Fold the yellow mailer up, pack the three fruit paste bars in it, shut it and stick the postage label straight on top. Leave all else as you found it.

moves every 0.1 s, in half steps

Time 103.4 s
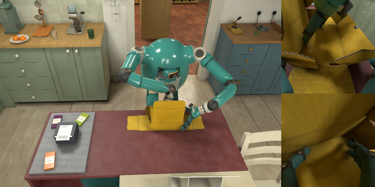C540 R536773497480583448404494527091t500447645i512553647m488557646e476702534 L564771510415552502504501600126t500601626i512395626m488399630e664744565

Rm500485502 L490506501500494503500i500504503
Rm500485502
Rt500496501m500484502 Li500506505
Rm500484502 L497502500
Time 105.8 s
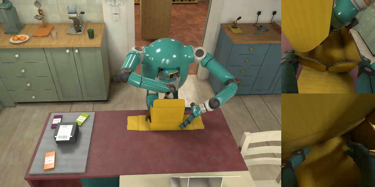C540 R536773497479583448404494528091t500445645i512553647m488554646e476702534 L564765506413550497495496600126t500579644i512422645m488424646e664741563

Rm500478501 L497508497501500507500t500489504i500514505
Rt500500501 L504508499498502513500t500489504
L508510500496502517500t500489504i500514505m500506503
Rt500501501 L511510501496502517500t500490504
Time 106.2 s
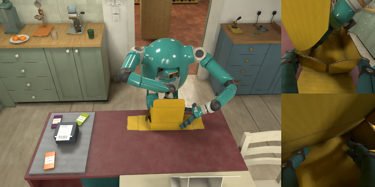C540 R535773497480583448404494527091t500444645i512553647m488554646e476702534 L564765506409542497496498600126t500575645i512424645m488425646e664746566

L510508499497502511500t500491504i500514505m500507503
Rt500502500m500478500 L507508499t500491504
Li500513505
hold
Rt500503501 Lt500503499i500496499m500497499
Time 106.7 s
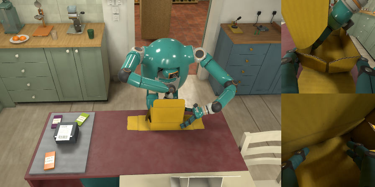C540 R535773497480583448404494528092t500444645i512553647m488554646e476702534 L565765506407537497497499600126t500575646i512425646m488425646e664749568

Lt500509496i500493497m500495498
Rm500477500 Lt500511494i500492496m500494497
Rt500503501 Lt500509494i500496497
Lt500503497i500501499m500500499
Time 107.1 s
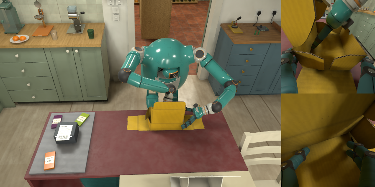C540 R536773497480583448404494527091t500445646i512553647m488553646e476702534 L566765506407537497497499600126t500587639i512415641m488418643e664749568

Rt500503501 Lt500494502i500505501m500505502
hold
Rt500504501
Rt500504500
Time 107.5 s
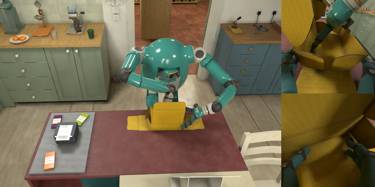C540 R536773497480583448404494527090t500445646i512553647m488553646e476702534 L566765506407537497497499600126t500585639i512418641m488420644e664749568

Lm500504503
Lm500506504
Rm500478501 Lm500509505
Lm500511505
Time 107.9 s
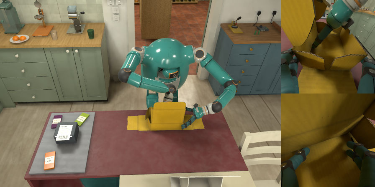C540 R536773497480583448404494527090t500445645i512553647m488553646e476702534 L566765506407537497496499600126t500584640i512418641m488420645e664749568

Li500503501m500511504
Lm500506502
R500524500m500478501
R500516500t500504501 Lm500500499
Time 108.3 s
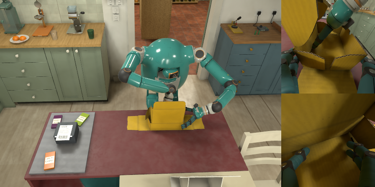C540 R536773497480583448404494528090t500445645i512553647m488553647e476702534 L566765506407537497496499600126t500584640i512420642m488422645e664749568

R500508500 Li500502500m500501499
R503500500m500480500 Li500503500m500503500
R503496500m500485500 Lm500504501
Rt500498500m500494500 Lm500505503
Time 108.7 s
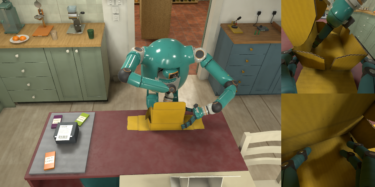C540 R536772497480584449404494527077t500449646i512553647m488535647e476702534 L566765506407537497497499600126t500584640i512421641m488422644e664749568

Rt500497499m500511500 Lm500505504
Rm500517499
Rm500517499
hold
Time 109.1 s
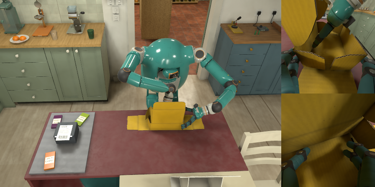C540 R536772497481584449404495527086t500446645i512553647m488548647e476702534 L566765506407537497497499600126t500584640i512421641m488422646e664749568

hold
R500504500
hold
hold
hold
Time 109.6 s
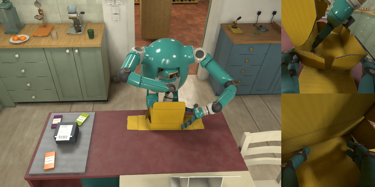C540 R536772497481584449404495527089t500446645i512553647m488552647e476702534 L566765506407537497496499600126t500584640i512421641m488422646e664749568

R500510500
R500518500
R500522500
R499526501
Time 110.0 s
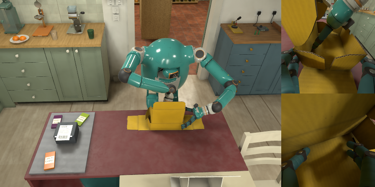C540 R536773497480583448404494527090t500447645i512553647m488554646e476702534 L566765506407537497496499600126t500584640i512421641m488422646e664749568

R497526500 L496502498503504500500
R496526501 L495502497503508500500
Rt500499501 L492502497500508500500m500501500
Rt500498501m500497502 L492500497500508500500i500502500m500498498
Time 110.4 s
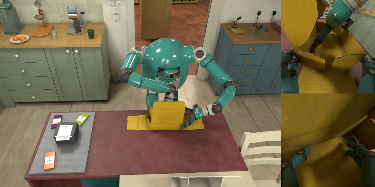C540 R537773497480583448404494527090t500447645i512553647m488555645e477703534 L565766506407537501501499600126t500584640i512421641m488420645e662749567

Lm500496497
Rm500496502 L495500497500504500500i500503500m500498497
Rt500498500m500496502 Li500504501m500503500
Rm500496502 Lm500505502
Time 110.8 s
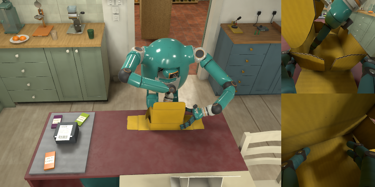C540 R536773497480583448404494527090t500446646i512553647m488554646e476703534 L565766506407537503503498600126t500584640i512421640m488420643e661749566

Lt500498501i500503501m500503502
Rt500498500m500495502 Lt500499500i500501500m500499500
Lt500501500i500499500m500498499
Li500497500m500498499
Rm500495502
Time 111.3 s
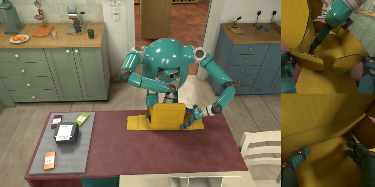C540 R536773497480583448404494527090t500446645i512553647m488554646e476703534 L565766506407537503503498600126t500587638i512417638m488417642e661749565

Lt500498501
hold
Rm500494502 Lt500497502
Lt500497502
Li500507506m500504503
Lm500508505
Lm500510506
